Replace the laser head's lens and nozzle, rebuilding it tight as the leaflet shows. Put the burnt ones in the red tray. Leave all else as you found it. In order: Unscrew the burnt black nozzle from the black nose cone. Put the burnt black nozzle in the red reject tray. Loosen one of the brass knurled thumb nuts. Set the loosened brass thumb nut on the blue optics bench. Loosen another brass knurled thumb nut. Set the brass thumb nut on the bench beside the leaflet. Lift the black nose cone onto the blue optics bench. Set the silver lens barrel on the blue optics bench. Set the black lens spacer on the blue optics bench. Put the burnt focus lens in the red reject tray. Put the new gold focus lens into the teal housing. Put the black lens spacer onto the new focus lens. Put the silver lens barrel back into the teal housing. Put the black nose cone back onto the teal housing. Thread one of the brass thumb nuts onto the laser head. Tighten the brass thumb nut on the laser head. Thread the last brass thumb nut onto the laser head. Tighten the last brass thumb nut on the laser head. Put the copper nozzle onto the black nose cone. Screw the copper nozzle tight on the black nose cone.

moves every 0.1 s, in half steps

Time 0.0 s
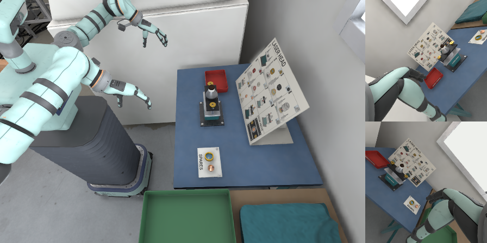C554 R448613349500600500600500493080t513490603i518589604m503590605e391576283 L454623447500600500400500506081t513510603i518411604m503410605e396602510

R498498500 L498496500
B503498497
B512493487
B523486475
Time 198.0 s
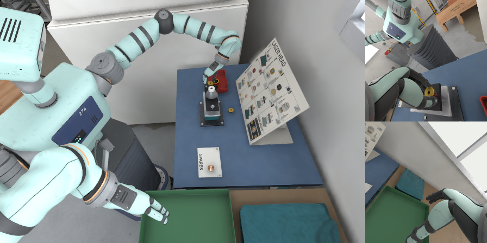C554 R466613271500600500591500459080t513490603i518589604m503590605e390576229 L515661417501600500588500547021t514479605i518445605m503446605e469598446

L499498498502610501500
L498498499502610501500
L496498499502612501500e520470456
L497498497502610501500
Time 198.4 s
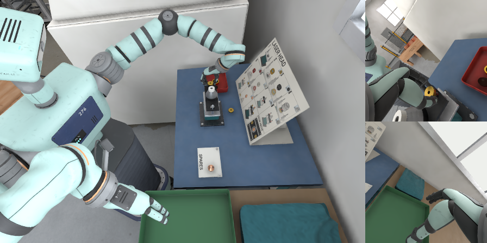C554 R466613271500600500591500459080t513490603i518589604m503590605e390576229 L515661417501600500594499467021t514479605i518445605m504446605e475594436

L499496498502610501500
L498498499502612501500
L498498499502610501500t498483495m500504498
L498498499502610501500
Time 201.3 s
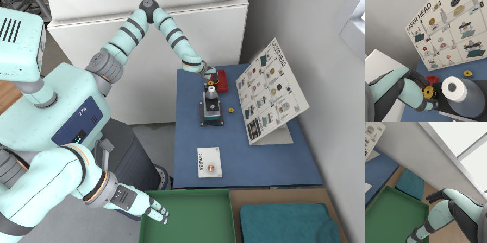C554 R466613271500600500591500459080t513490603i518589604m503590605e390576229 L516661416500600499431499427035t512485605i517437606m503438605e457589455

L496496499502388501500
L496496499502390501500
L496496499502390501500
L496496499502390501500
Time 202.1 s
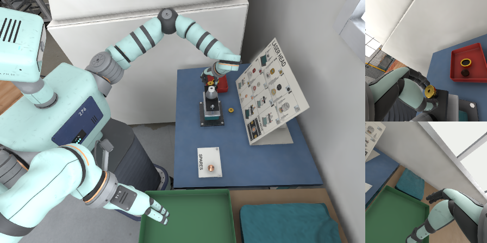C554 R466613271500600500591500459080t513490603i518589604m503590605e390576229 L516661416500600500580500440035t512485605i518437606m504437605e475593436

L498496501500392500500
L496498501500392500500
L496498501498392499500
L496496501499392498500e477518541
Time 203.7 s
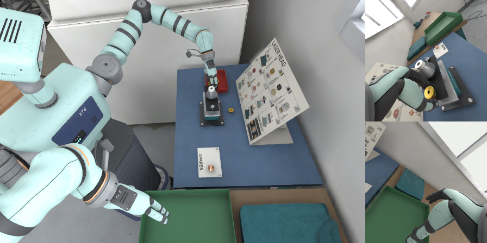C554 R466613271500600500591500459080t513490603i518589604m503590605e390576229 L516661416500600500465499594035t512485605i518437606m504437605e446592462

hold
L494494498500502500500t500494500i500506500m500505500
hold
L498496499500502500500t500494500i500506500m500505500
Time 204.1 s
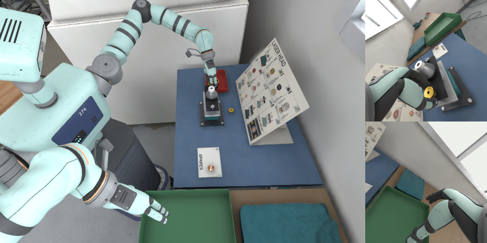C554 R466613271500600500591500459080t513490603i518589604m503590605e390576229 L515661416500600500466500594028t512481605i518441606m504440605e446592463

L498498499500504500500t500495500i500506500m500505500
Lt500500499i500504500m500505500
L498498499501502498500i500501499m500502500
L498498499501506498500t501492498i500505498
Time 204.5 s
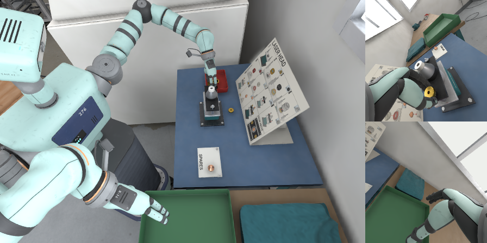C554 R466613271500600500591500459080t513490603i518589604m503590605e390576229 L515661416500600500468500595024t513480604i518444606m504444606e446592462

L496496499500516500500t501485497i500509498m500502499
L498496499500540500500t501481495i500512497m500504498
L498496499500564500500
L498498499500586500500i499512496m500505498e562524467
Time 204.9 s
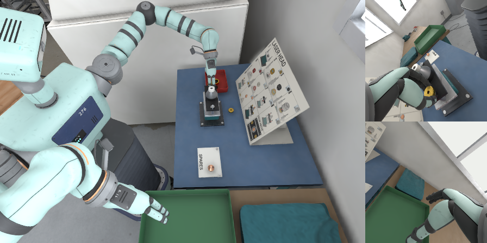C554 R466613272500600500591500459080t513490603i518589604m503590605e390576229 L515661417500600500496500600021t513478604i519444606m504444605e451594460

L499498498502602501500
L499496498502610501500
L499496498502610501500
L499496498502610501500
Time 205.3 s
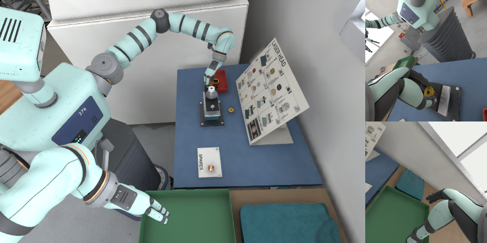C554 R466613271500600500591500459080t513490603i518589604m503590605e390576229 L515661417500600500569500573021t513478604i518444605m503444605e466600450

L497496497502610501500
L497496497502610501500
L497496497502610501500
L497496495502610501500
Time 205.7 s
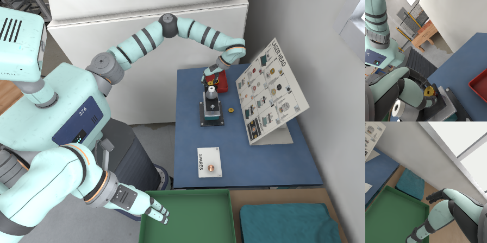C554 R466613271500600500591500459080t513490603i518589604m503590605e390576229 L516661417500600500600500498021t513478604i518445605m503444605e474598440

L497496497502610501500
L497496497502612501500
L497496497502612501500
L497496497500610500500
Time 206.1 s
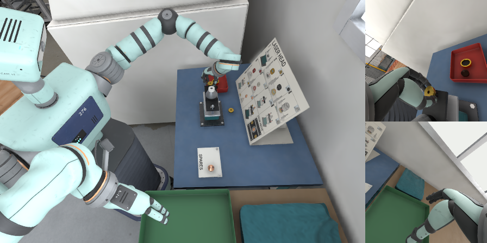C554 R466613271500600500591500459080t513490603i518589604m503590605e390576229 L516661417500600500566500425021t514478604i518444605m504445605e474592437

L497496497500610500500t499483495
L497496497500610500500
L497496497500610500500
L494496498500612500500
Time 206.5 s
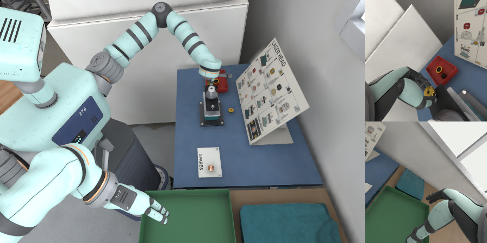C554 R466613271500600500591500459080t513490603i518589604m503590605e390576229 L516661417499600500489500401021t513478604i518444605m503444605e468589444

L494496498500612500500
L494496498498610499500
L494496498498610499500
L494496498498610499500
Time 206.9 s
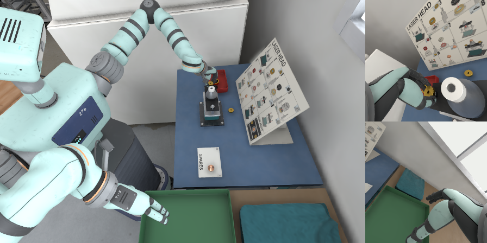C554 R466613271500600500591500459080t513490603i518589604m503590605e390576229 L516661416499600501419500442021t513477604i518444605m503444605e453590458

L494496498498610499500
L494498500498612499500e432518538
L496498501498604499500
L496496501497564497500
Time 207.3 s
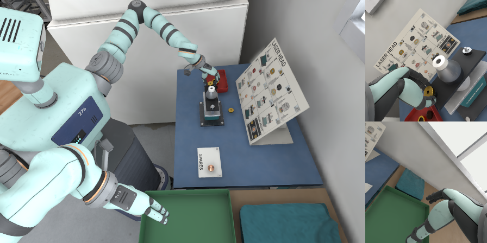C554 R466613271500600500591500459080t513490603i518589604m503590605e390576229 L515662416499600501402499520021t512477604i518444605m503444605e439593466

L498496501
L498496499498504499500
hold
hold
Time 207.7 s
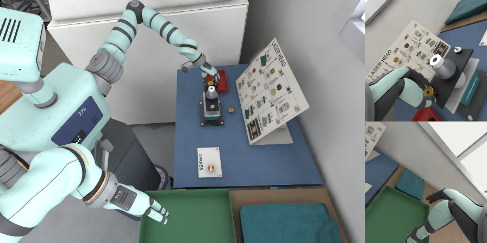C554 R466613271500600500591500459080t513490603i518589604m503590605e390576229 L515661416500600500404500529021t512477604i518444605m503444605e438594467

L498496499500498500500t500488497i499510497m500504498
Lt500496499i500503499m500501499
L498496499500496500500t500501500i500499500m500499500
L498496501500486500500t500501500i500499500m500499500
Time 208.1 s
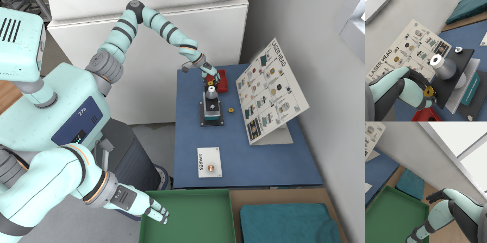C554 R466613271500600500591500459080t513490603i518589604m503590605e390576229 L515661416500600500404500527023t512479604i518443605m503443605e438594467

L496496499500460500500t500501500i500498500m500498500
L496498499500432500500t500502500i500498500m500497500
L498496499500408500500t500505500i500495500m500494500
L498496499502396499500i500495500m500496500
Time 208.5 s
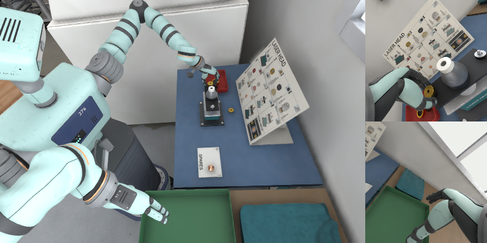C554 R466613271500600500591500459080t513490603i518589604m503590605e390576229 L515662417499600499402499480029t512481604i518440606m503439605e444592464

L499496498502390499500i500497500
L499496498502390499500e585480435
L497496497502390501500
L496494499502390501500
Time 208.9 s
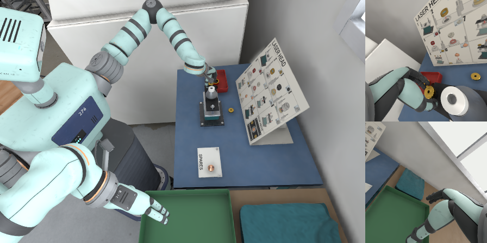C554 R466613271500600500591500459080t513490603i518589604m503590605e390576229 L516661416500600499449500414035t512484604i518437606m503437605e461589451

L496496499502390501500
L496498499502390501500
L496498499499390502500
L496496499499392502500
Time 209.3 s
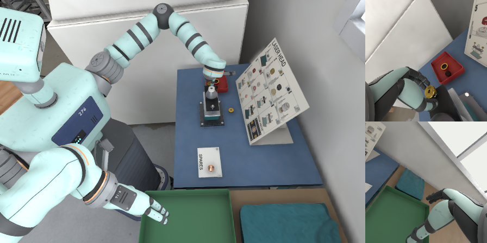C554 R466613271500600500591500459080t513490603i518589604m503590605e390576229 L515661417500600500530500405035t512484604i518437606m503437605e471590440

L497496497500392500500
L498498499500392500500
L498498501500392500500
L498496501500392500500
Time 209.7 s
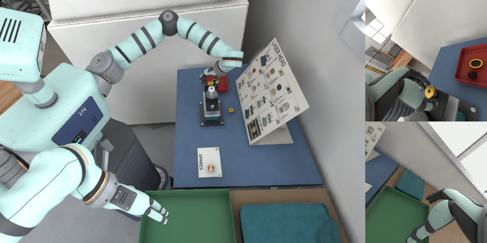C554 R466613271500600500591500459080t513490603i518589604m503590605e390576229 L515661416500600500591500458035t512484604i518437606m503437605e475595437

L496496499500394500500
L496498501500392500500
L498498501501392498500e475518539
L498496501501392498500
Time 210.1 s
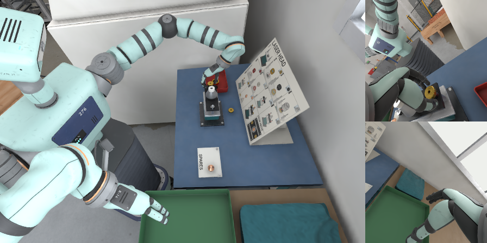C554 R466613271500600500591500459080t513490603i518589604m503590605e390576229 L515662416500600501592500538035t512484604i518437606m503437605e472600444

L496496499499392498500
L496496501499392498500
L496494499499392498500
L496494499499390498500
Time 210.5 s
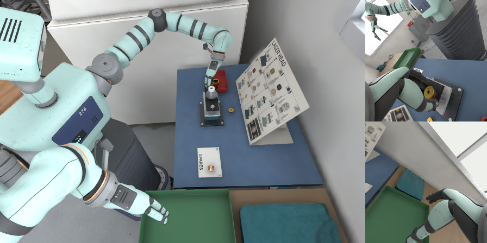C554 R466613271500600500591500459080t513490603i518589604m503590605e390576229 L515662416499600501534499594035t512484604i518437606m503437605e459598456

L496496499499390496500
L496496499499398496500
L497494497497438497500
L497496497497478497500
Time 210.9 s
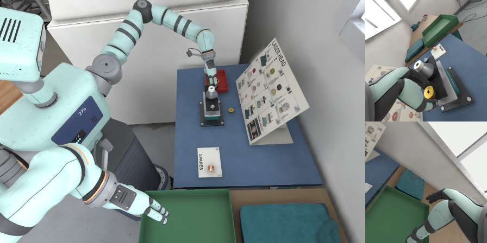C554 R466613271500600500591500459080t513490603i518589604m503590605e390576229 L515661416499600500467499594035t512484604i518437606m503437605e446592462

hold
hold
hold
hold
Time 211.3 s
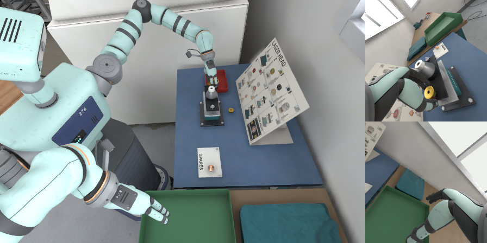C554 R466613271500600500591500459080t513490603i518589604m503590605e390576229 L516662416500600500465500594035t512484604i518437606m503437605e446591463

L496494499500502500500t500494500i500506500m500504500
L496496499502502501500
L496498499502502501500i500506500m500504500
L498498499500502500500t500496500i500506500m500504500
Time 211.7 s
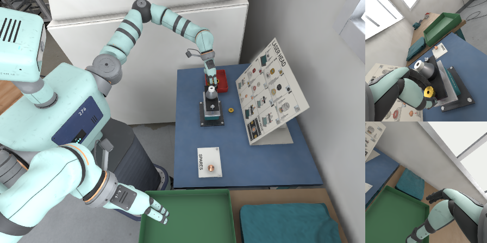C554 R466613271500600500591500459080t513490603i518589604m503590605e390576229 L515661417500600501466499594026t512480604i518442606m503441605e446591462

L498496499t500501500i500506500m500504500
L496496499501504498500i499501499m500504500
L496496499501508498500t501498500i499504499m500499500
L498496499500516500500t501491498i499507498m500501499
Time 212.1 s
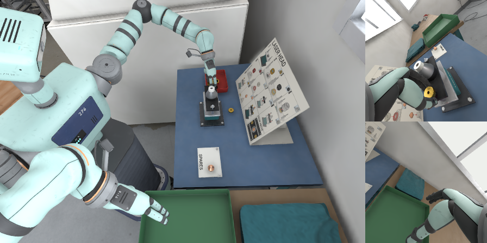C554 R466613271500600500591500459080t513490603i518589604m503590605e390576229 L515661416500600500469500595025t512481605i518444606m503443605e446592462

L498496499500538500500t501485497i500511498m500503499
L498496501500564500500t501484496i500511497m500504499
L498498499500588500500i499512497
L498498499502602501500t501484495i499513495m501505498e571532457
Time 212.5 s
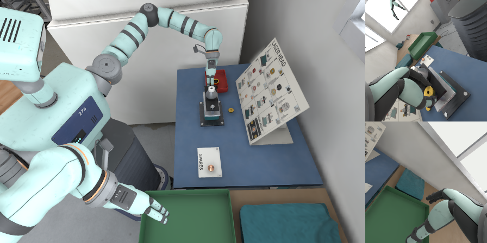C554 R466613271500600500591500459080t513490603i518589604m503590605e390576229 L515661417500600500515500599021t513478604i518445606m503444605e455597459

L499498498502608501500
L499498498502610501500i500513496
L499496498502610501500t500484495m500504499
L499496498502610501500e556500438
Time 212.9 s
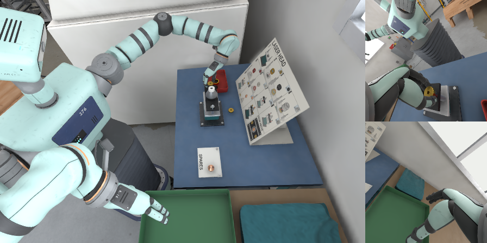C554 R466613271500600500591500459080t513490603i518589604m503590605e390576229 L515662417501600500583500556021t513478604i519445606m504444604e469601448

L497496497502610501500
L497496497504610501500
L497496497504610501500
L497496497502610501500
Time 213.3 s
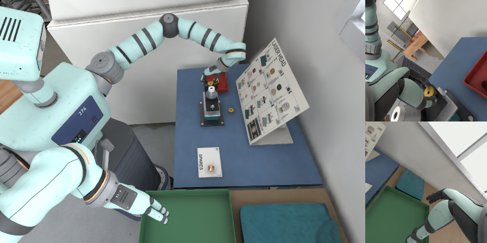C554 R466613271500600500591500459080t513490603i518589604m503590605e390576229 L516662417500600500599500488021t513479604i519446606m504445605e475597438

L497496497502610501500
L497496497502610499500
L497496497501612498500
L495496497500612500500
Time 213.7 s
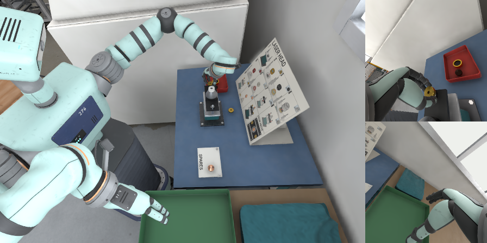C554 R466613271500600500591500459080t513490603i518589604m503590605e390576229 L516662417500600500549500413021t513478604i519445606m503445605e473591438

L494496498500610500500
L496496499500610500500
L494496498500610500500
L494496498500610500500
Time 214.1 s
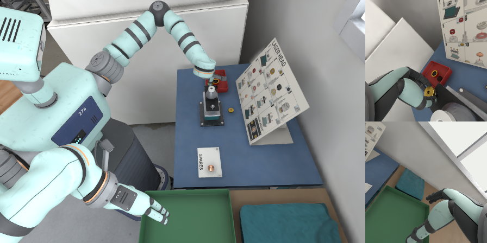C554 R466613271500600500591500459080t513490603i518589604m503590605e390576229 L516662417500600501468500405021t513478604i519445606m503444605e465589448

L494496498500610500500
L494496498498612499500
L494498498498612499500
L494496500498610499500
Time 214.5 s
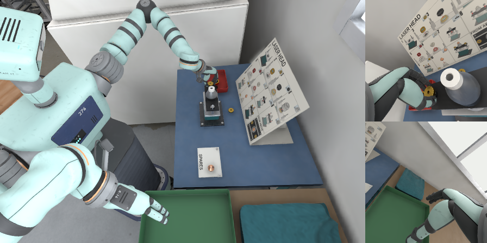C554 R466613271500600500591500459080t513490603i518589604m503590605e390576229 L516662416500600501408500460021t513478604i519445606m503444605e449591461

L494498500498610501500e432518538
L494498500498604501500
L496496501496564499500
L498496501497522497500
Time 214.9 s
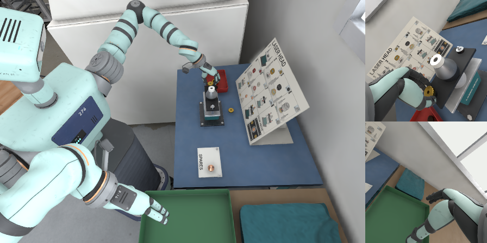C554 R466613271500600500591500459080t513490603i518589604m503590605e390576229 L515662416499600501404499527021t513478604i519445606m503444605e438593466

L496496499
hold
Lt499489497i498510497m500504498
Lt500496499i499503499m500501499
L496496501500498500500t500501500i500499500m500499500
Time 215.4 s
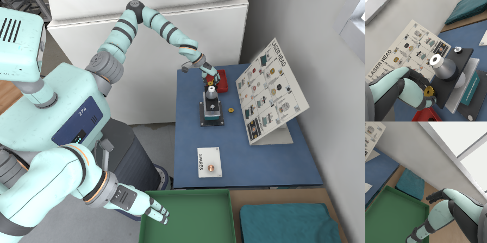C554 R466613271500600500591500459080t513490603i518589604m503590605e390576229 L515662416500600500404500529022t513478604i518444606m503443605e438594467

L496496501500494500500t500501500i501499500m500499500
L498496499500486500500t500502500i501499500m500498500
L498498499500460500500t500502500i500498500m500498500
L496498499500430500500t500506500i500493499m500495500
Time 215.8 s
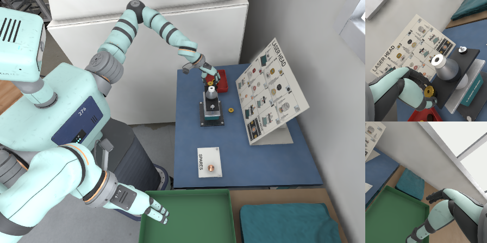C554 R466613271500600500591500459080t513490603i518589604m503590605e390576229 L515662416500600500401500514026t513480604i520441606m503441605e439593466

L496496499500410500500t500504500i499493499
L499494498501396498500i499496499
L499496498502390499500i499499500
L499496498502390501500i499501500e588484434
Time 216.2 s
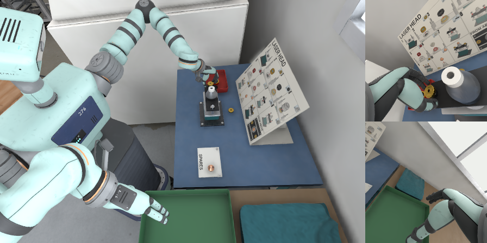C554 R466613271500600500591500459080t513490603i518589604m503590605e390576229 L515662417500600500418500443035t513484604i518436605m503437605e452591459

L499496498502390501500
L498494499502390501500
L496496499502390501500i500501500
L496496499502390501500
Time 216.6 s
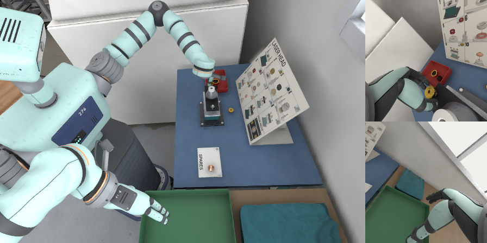C554 R466613271500600500591500459080t513490603i518589604m503590605e390576229 L515662417500600500488500401035t513484604i518436605m503437605e467589445

L497496497502392501500
L497498497500392500500
L496498499500392500500
L496496499500392500500
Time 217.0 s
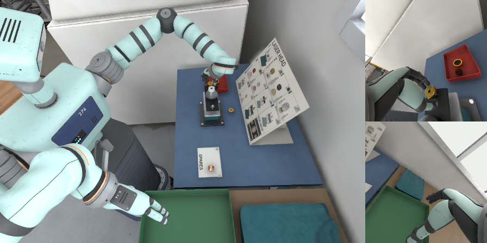C554 R466613271500600500591500459080t513490603i518589604m503590605e390576229 L515662416500600500566500425035t513484604i518437605m503437605e474593437

L498496499500392500500
L498498501500392500500
L498498501500392500500
L498496501499392498500
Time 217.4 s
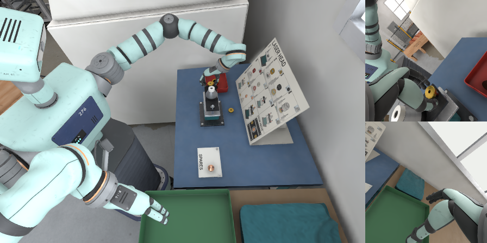C554 R466613271500600500591500459080t513490603i518589604m503590605e390576229 L515662416500600501600500498035t513484604i518437605m503437605e475599439

L496496501499392498500e472518544
L496496501499392498500
L496496499499392498500
L496496499499392498500
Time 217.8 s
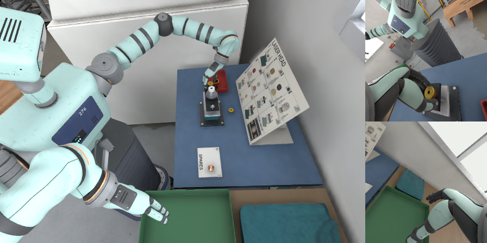C554 R466613271500600500591500459080t513490603i518589604m503590605e390576229 L515662416500600501569499572035t513484604i518437605m503437605e466601450

L496496499499392498500
L496496499499392498500
L496496499499390498500
L496496499499398498500
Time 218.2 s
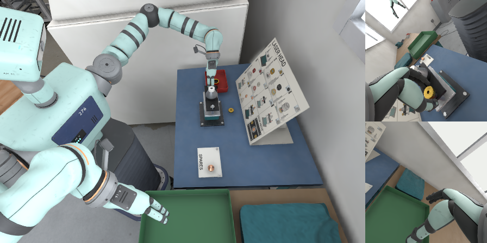C554 R466613271500600500591500459080t513490603i518589604m503590605e390576229 L515662417499600502493498600035t513484604i518437605m503437605e451595461

L497494497497438497500
L497494497499480498500
hold
hold
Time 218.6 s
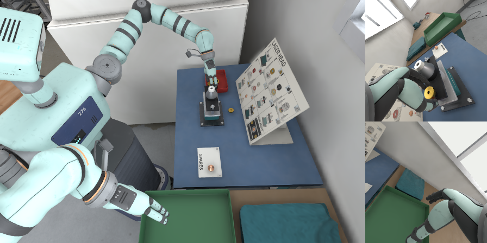C554 R466613271500600500591500459080t513490603i518589604m503590605e390576229 L515661416499600501466499594035t513484604i518437605m503437605e446591462

hold
hold
L496496499t500496500i500505500m500504500
L498498499
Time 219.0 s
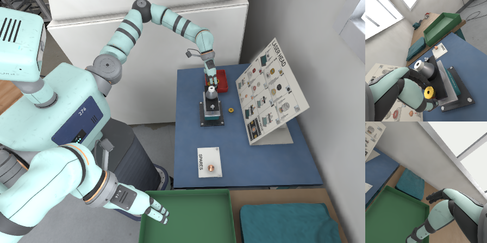C554 R466613271500600500591500459080t513490603i518589604m503590605e390576229 L515661416500600500466499594033t513483604i518438605m503438605e446591462

Lt500496500i500505500m500504500
L498498499500502500500t500497500i500505500m500504500
Lt500497500i500505500m500504500
L496496499501504498500t500499500i500499500m500504500
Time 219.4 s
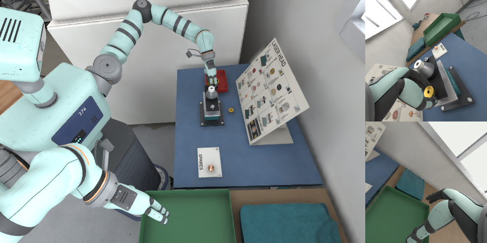C554 R466613271500600500591500459080t513490603i518589604m503590605e390576229 L515662417500600500467500594024t513480604i518443606m503443605e446592462

L496496499501508498500t500502500i500499500m500504500
L496496499500516500500t500496500i500505499m500501500
L498496499500538500500t501488498i499510498m500503499
L498496501500562500500t501487497
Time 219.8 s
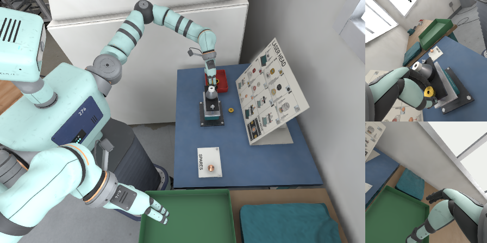C554 R466613271500600500591500459080t513490603i518589604m503590605e390576229 L515662416500600500482500598022t513479605i518444605m503444605e449593461

L498498499500582500500t501487496i499510497m501504498e557530472
L498498499502596501500t500486496i500512497m501505498
L498496499502602501500t500484495i500513496m501506498
L498496499502602501500t500482494i499514495
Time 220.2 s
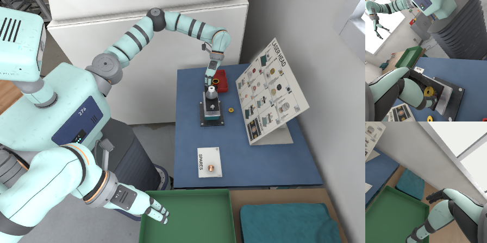C554 R466613271500600500591500459080t513490603i518589604m503590605e390576229 L515662417500600500549500587021t513478604i519445606m503444605e461600454

L497498497502600501500t501481494i499514495m500507497
L497496497502600501500
L499496498502602501500e546490442
L499496498502602501500
